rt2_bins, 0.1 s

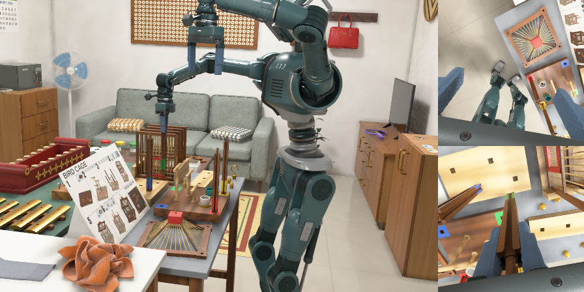R 509 -270 291, 1 0 -100, -41 -91 0, 20. L 460 330 597, 0 0 -100, 48 -88 0, 110. Base. Camera 714 1606 689, -23 -94 -24, -97 22 5

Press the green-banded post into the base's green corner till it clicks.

0 119 140 126 128 127 129 254 128 128 128 128 128 128 0 128 128 128
